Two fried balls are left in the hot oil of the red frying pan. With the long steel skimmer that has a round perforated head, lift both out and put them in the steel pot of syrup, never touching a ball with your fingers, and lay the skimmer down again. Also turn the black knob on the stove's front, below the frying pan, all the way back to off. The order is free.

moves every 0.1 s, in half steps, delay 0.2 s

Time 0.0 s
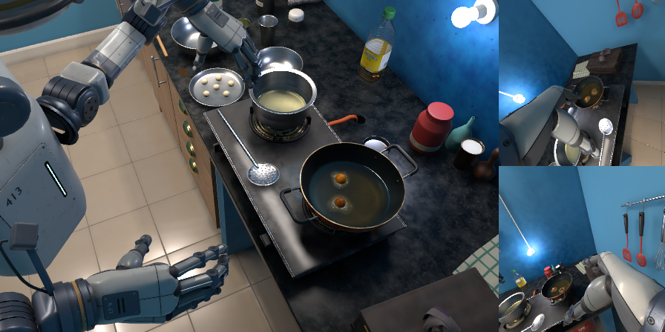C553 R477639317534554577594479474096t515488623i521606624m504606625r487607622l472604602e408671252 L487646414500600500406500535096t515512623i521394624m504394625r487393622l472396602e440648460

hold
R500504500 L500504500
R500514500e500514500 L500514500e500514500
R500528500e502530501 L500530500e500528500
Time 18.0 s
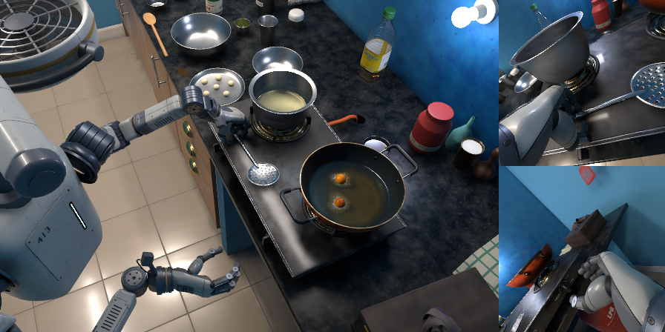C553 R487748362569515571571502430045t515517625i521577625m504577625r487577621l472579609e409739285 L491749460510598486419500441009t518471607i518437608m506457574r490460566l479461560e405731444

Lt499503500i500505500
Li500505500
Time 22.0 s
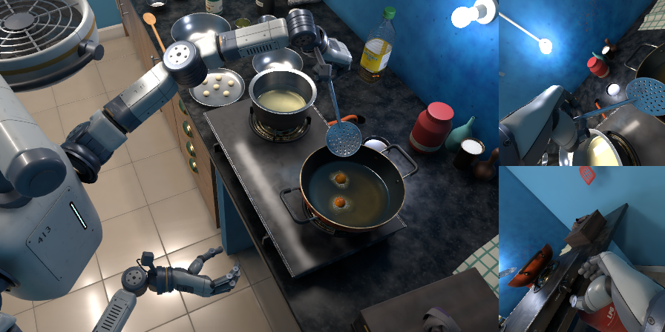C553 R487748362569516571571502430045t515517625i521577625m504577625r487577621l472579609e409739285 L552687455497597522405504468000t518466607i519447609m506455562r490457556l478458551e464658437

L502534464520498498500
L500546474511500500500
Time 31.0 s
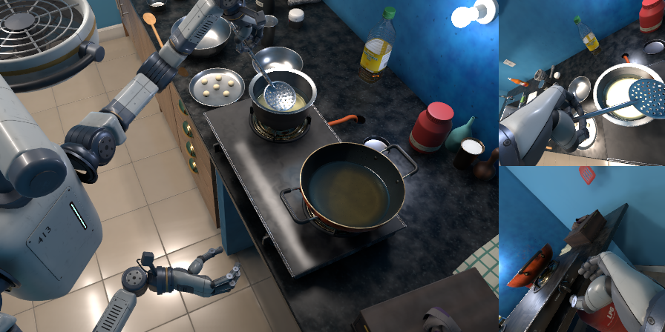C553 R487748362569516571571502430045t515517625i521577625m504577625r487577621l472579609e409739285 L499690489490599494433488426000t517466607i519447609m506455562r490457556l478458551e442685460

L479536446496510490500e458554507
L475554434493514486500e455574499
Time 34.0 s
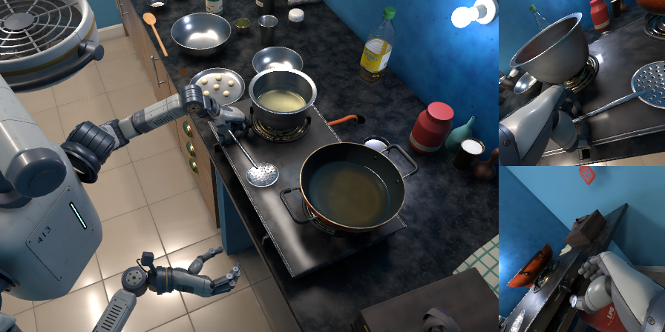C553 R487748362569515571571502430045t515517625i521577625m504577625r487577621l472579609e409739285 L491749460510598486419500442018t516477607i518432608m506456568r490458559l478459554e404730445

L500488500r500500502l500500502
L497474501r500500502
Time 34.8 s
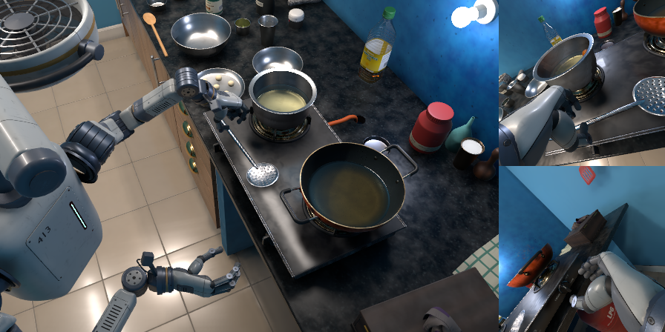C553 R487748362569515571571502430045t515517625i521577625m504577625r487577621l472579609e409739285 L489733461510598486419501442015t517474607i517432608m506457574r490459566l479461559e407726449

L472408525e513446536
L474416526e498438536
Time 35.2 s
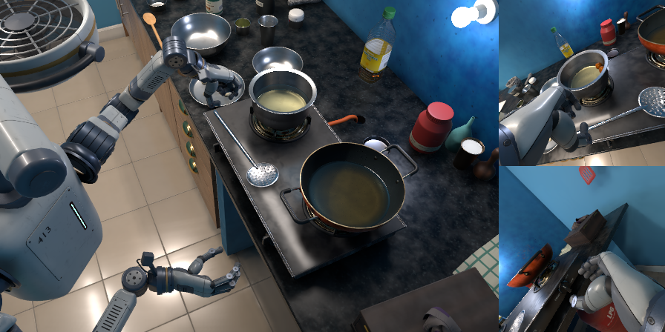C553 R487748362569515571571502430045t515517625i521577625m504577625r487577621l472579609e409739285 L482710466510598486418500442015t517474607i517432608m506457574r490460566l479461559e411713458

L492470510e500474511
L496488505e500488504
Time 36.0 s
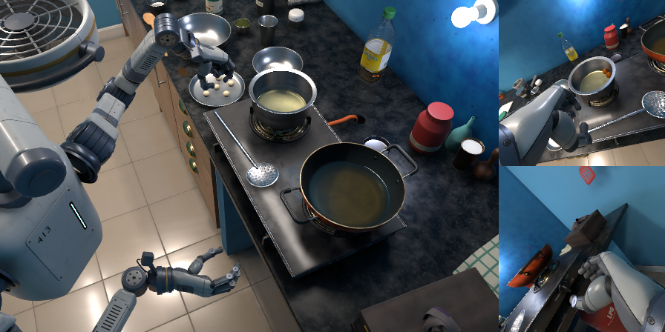C553 R487748362569515571571502430045t515517625i521577625m504577625r487577621l472579609e409739285 L480703468510599486418500442015t517474607i517432608m506457574r490460566l479461559e411707461

hold
hold
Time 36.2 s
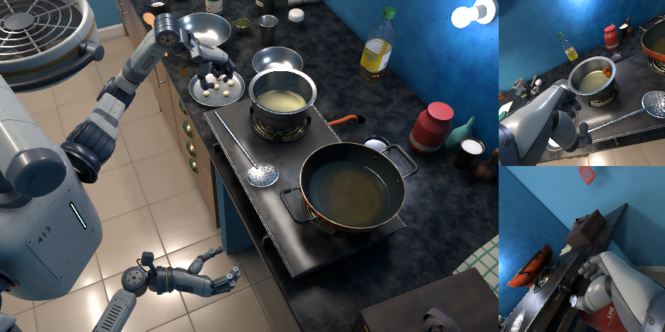C553 R487748362569515571571502430045t515517625i521577625m504577625r487577621l472579609e409739285 L480703468510599486418500442015t517474607i517432608m506457574r490460566l479461559e410707461

hold
hold
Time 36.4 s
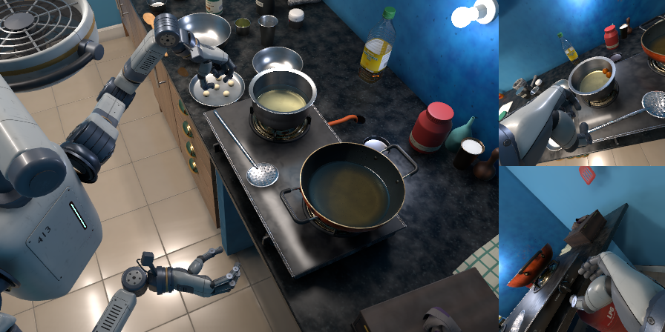C553 R487748362569515571571502430045t515517625i521577625m504577625r487577621l472579609e409739285 L480703468510599486418500442015t517474607i517432608m506457574r490460566l479461559e410707461

hold
hold
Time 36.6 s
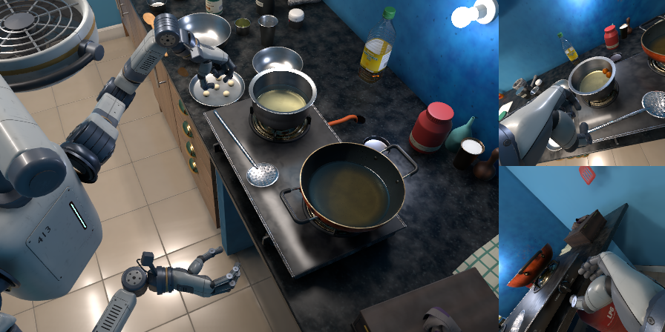C553 R487748362569515571571502430045t515517625i521577625m504577625r487577621l472579609e409739285 L480703468510599486418500442015t517474607i517432608m506457574r490460566l479461559e410707461

hold
hold
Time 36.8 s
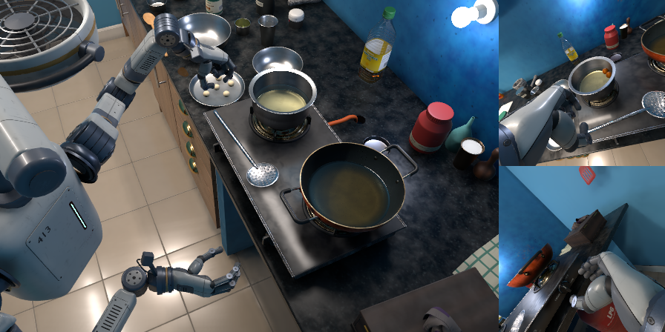C553 R487748362569515571571502430045t515517625i521577625m504577625r487577621l472579609e409739285 L480703468510599486418500442015t517474607i517432608m506457574r490460566l479461559e410707461

hold
hold
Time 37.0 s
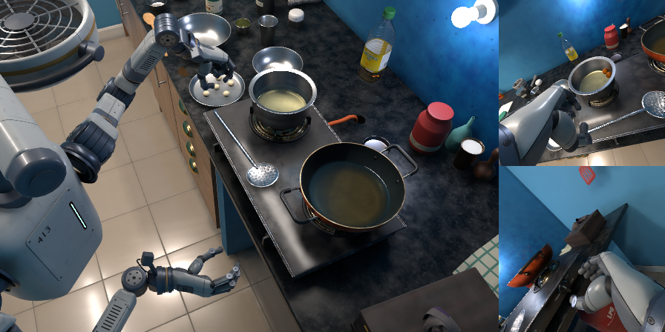C553 R487748362569515571571502430045t515517625i521577625m504577625r487577621l472579609e409739285 L480703468510599486418500442015t517474607i517432608m506457574r490460566l479461559e410707461

done
